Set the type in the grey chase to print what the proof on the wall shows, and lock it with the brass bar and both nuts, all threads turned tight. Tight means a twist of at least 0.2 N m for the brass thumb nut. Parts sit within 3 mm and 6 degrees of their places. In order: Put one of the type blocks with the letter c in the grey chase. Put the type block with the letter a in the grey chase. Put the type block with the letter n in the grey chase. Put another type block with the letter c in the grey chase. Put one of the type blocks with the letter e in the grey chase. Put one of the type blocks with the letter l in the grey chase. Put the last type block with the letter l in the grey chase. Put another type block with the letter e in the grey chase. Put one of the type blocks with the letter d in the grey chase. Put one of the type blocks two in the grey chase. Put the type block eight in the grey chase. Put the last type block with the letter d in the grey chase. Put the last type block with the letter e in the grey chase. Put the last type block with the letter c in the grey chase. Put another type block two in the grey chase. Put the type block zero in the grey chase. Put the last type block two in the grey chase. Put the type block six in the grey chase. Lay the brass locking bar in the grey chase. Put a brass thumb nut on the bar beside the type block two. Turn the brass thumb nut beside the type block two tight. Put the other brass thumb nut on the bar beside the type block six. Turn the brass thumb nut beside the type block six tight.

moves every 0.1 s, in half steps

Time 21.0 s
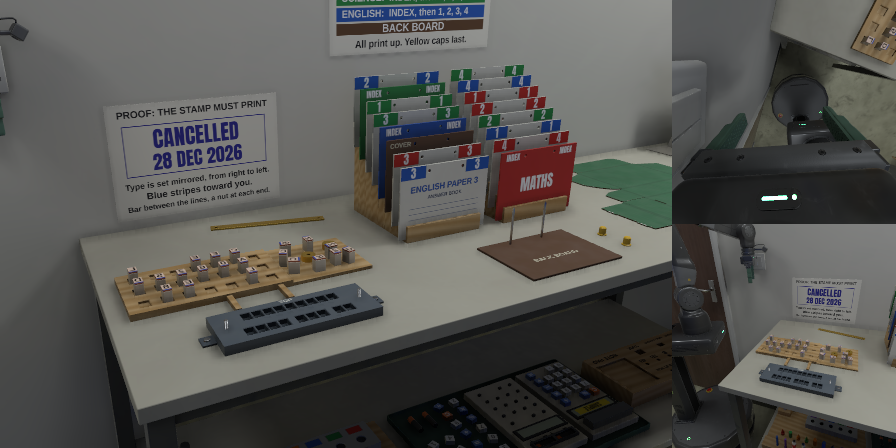C521 R351558519500600500577500436110e325460439

hold
R507500490
R514500476
R529498457
R545496441
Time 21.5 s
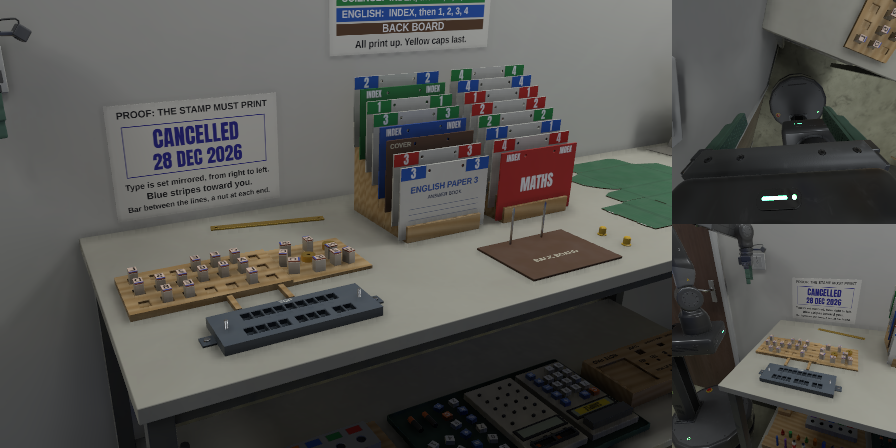C521 R355558513500600500577500436110e325460436

R563494436498504499500
R576494435498510499500
R587492441498512499500
R591490448500514500500
R595490456498514499500
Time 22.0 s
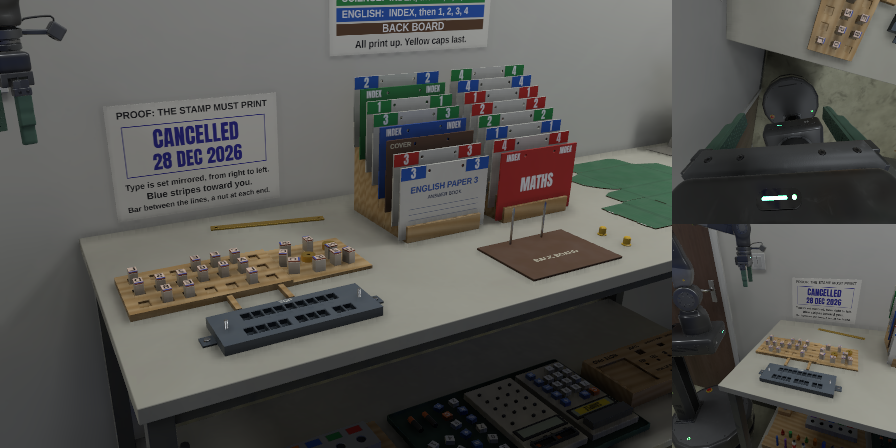C521 R377556497499600501570501429110e321461433

R599490461498516499500
R602488468498516499500
R603486473498514499500
R603488476498514499500
R604488479499514497500
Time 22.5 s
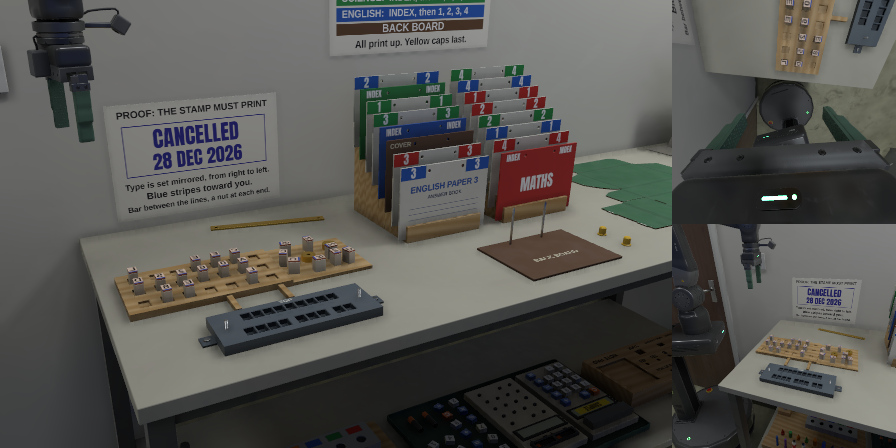C521 R404553490499600500560500420110e329460444

R605486482499514497500
R605486485498516499500
R597488489500516500500
R586488491500514500500
R565490494499512497500
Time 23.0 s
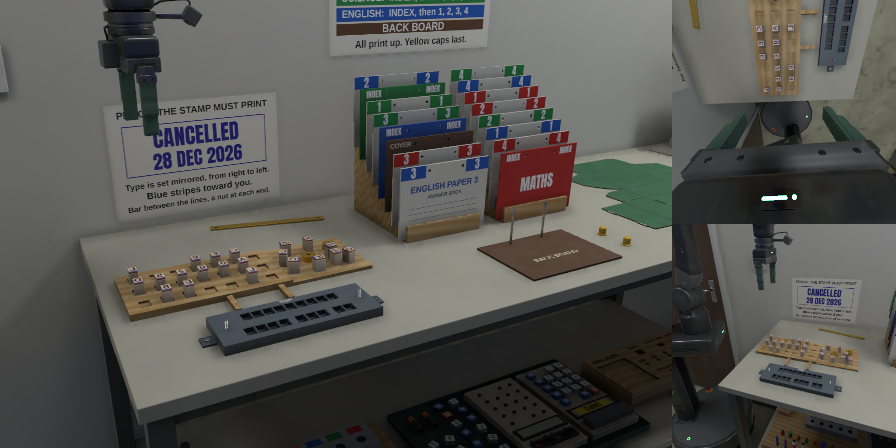C521 R430549486499600500548500412110e346463454

R542494495499512497500
R520496499
hold
R500498500
R498498499500500500500
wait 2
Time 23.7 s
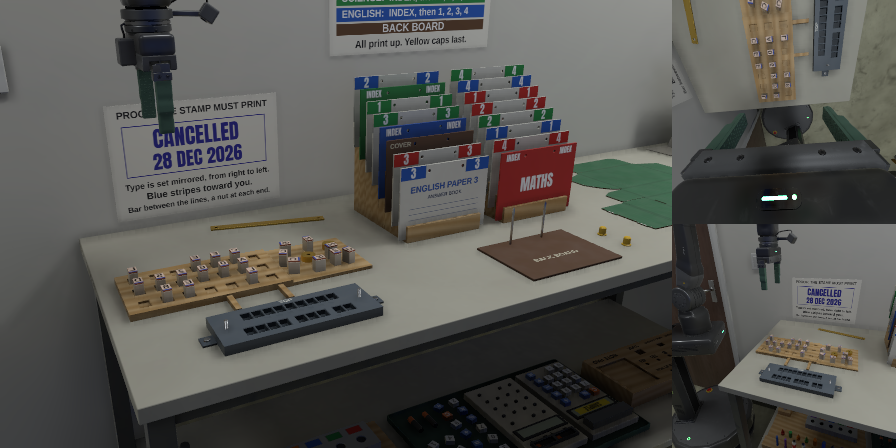C521 R435549486500600500545500410110e351464456

hold
hold
R496498499
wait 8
B501500500
B508497500
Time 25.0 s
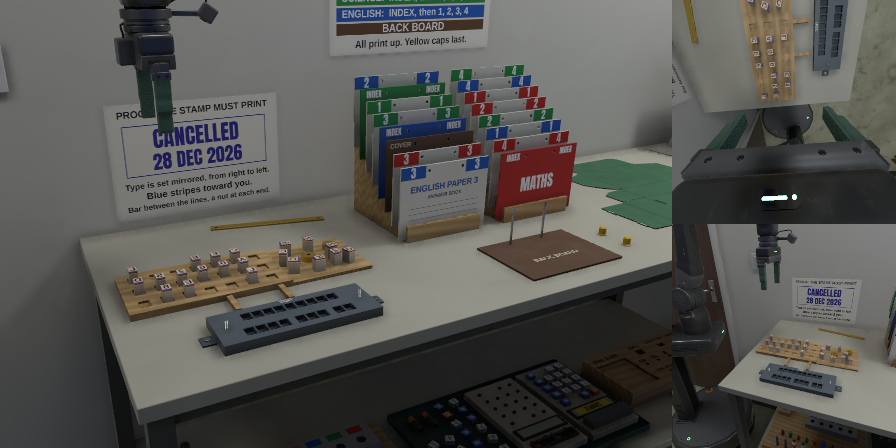C521 R434549486500600500545500410110e351464456

B520492500
B528488500
B525489500
B513494500
hold
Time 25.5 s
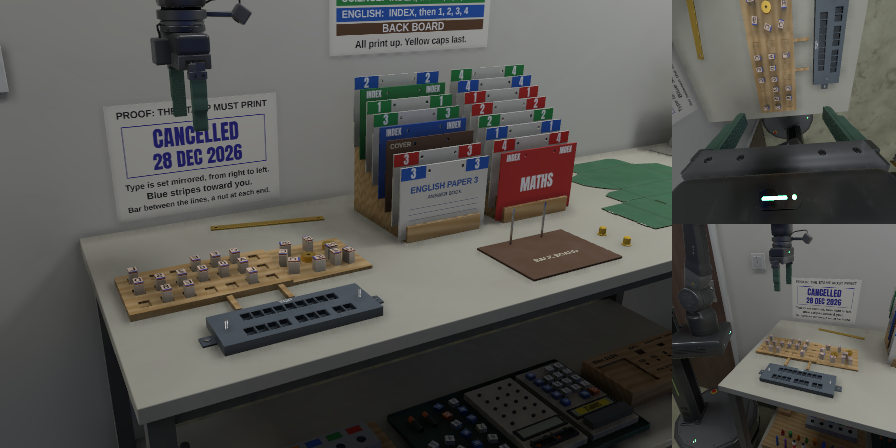C521 R446549492500600500545500410110e361464461

hold
hold
hold
hold
hold
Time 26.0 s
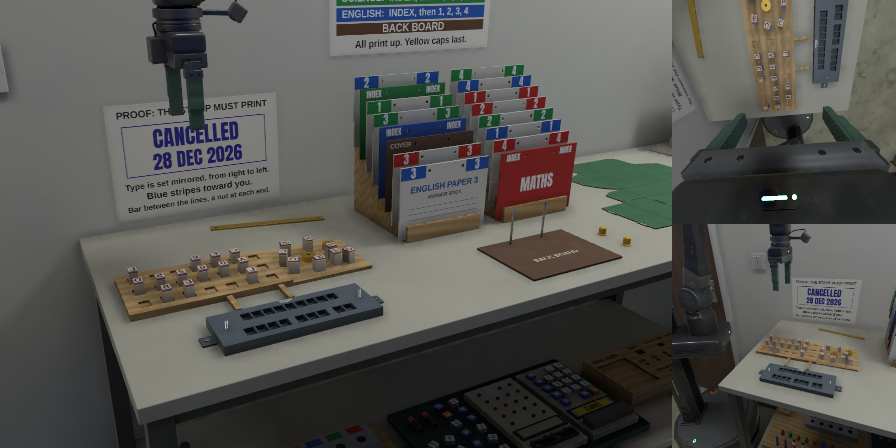C521 R444549491500600500545500410110e360464461

hold
hold
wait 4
R514528507500484500460
R531556514500470500460
R541570518500464500460
